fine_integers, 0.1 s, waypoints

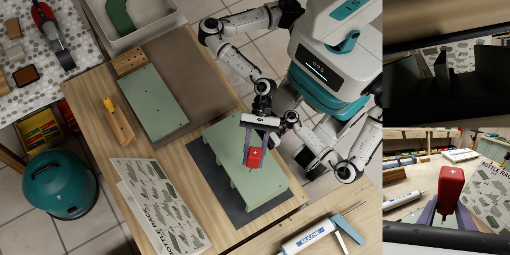R 541 83 285, 69 52 -50, 60 -80 -1, 42. L 490 -35 81, 98 -21 -2, 21 98 3, 16. Base. Camera 937 314 1628, -22 -32 -92, -75 66 -5
54093,8269,28515,-23469,-7804,-13477,4171,48954,-3473,8076,1979,15787,-1418,1579,0,0,0

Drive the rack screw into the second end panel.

55581,4835,28362,-23938,-7097,-13724,3107,49181,-3090,10616,3266,15352,-86,0,-52,3,1
